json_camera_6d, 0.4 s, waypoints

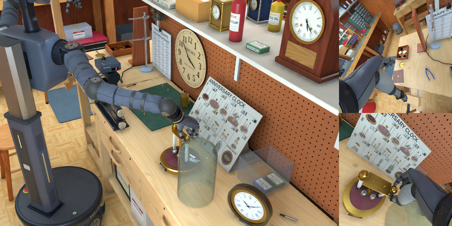R 78 105 1567, 0 84 55, 89 -26 39, 16, tips 15 25 125, 15 69 126, 7 43 73, -10 40 66, -21 39 59. L -583 -637 2200, 0 84 54, -48 47 -74, 96, tips 15 12 123, 21 -106 124, 4 -106 125, -13 -107 122, -28 -104 102. Base. Camera 1111, 0 -84 -54
{"right": {"position": [0.078, 0.105, 1.567], "rotation": [-0.465, -0.482, 0.743, 0.886, -0.256, 0.388], "gripper": 0.016, "thumb": [0.015, 0.025, 0.125], "index": [0.015, 0.069, 0.126], "middle": [0.007, 0.043, 0.073], "ring": [-0.010, 0.040, 0.066], "little": [-0.021, 0.039, 0.059]}, "left": {"position": [-0.583, -0.637, 2.200], "rotation": [0.879, 0.260, -0.398, -0.476, 0.473, -0.742], "gripper": 0.096, "thumb": [0.015, 0.012, 0.123], "index": [0.021, -0.106, 0.124], "middle": [0.004, -0.106, 0.125], "ring": [-0.013, -0.107, 0.122], "little": [-0.028, -0.104, 0.102]}, "base": [0.000, 0.000, 0.000]}

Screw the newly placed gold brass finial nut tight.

{"right": {"position": [0.076, 0.105, 1.568], "rotation": [-0.414, -0.067, 0.908, 0.890, -0.241, 0.388], "gripper": 0.016, "thumb": [0.015, 0.025, 0.125], "index": [0.015, 0.068, 0.126], "middle": [0.006, 0.044, 0.073], "ring": [-0.010, 0.040, 0.065], "little": [-0.021, 0.039, 0.060]}, "left": {"position": [-0.584, -0.637, 2.200], "rotation": [0.879, 0.260, -0.399, -0.476, 0.473, -0.741], "gripper": 0.096, "thumb": [0.015, 0.012, 0.123], "index": [0.021, -0.106, 0.124], "middle": [0.004, -0.106, 0.125], "ring": [-0.013, -0.107, 0.122], "little": [-0.028, -0.104, 0.102]}, "base": [0.000, 0.000, 0.000]}
